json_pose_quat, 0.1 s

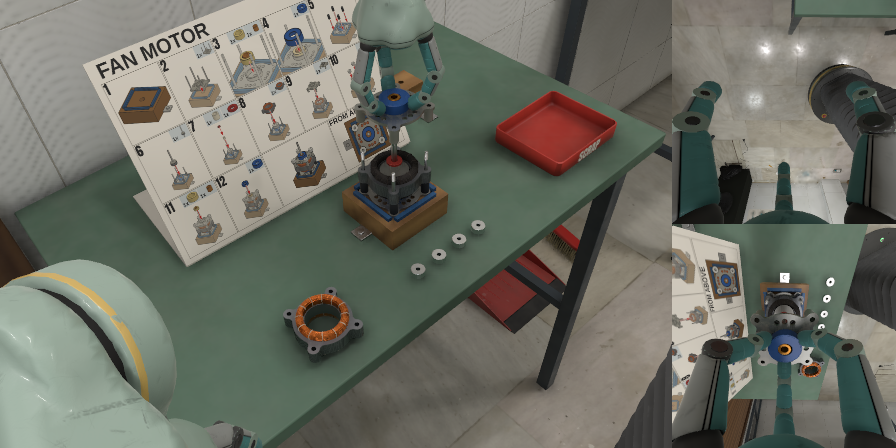R 575 -273 209, 0 0 -100, -51 86 0, 34, tips 0 -24 146, 22 13 146, -21 13 146. L 539 290 231, 0 0 -100, 0 -100 0, 142, tips 0 82 147, 71 -41 147, -71 -41 147. Base. Camera 377 362 676, 29 -63 -72, -93 -35 -7
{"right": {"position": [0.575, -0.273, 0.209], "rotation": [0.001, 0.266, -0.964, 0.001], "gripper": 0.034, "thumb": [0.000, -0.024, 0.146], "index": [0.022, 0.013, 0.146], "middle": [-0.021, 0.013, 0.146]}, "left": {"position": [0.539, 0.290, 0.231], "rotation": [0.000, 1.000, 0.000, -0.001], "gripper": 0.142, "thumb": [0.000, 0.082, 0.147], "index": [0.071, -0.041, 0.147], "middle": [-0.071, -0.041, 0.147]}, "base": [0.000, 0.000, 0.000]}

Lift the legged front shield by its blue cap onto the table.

{"right": {"position": [0.574, -0.273, 0.213], "rotation": [0.002, 0.266, -0.964, 0.001], "gripper": 0.019, "thumb": [0.000, -0.012, 0.141], "index": [0.005, 0.004, 0.138], "middle": [-0.005, 0.004, 0.138]}}
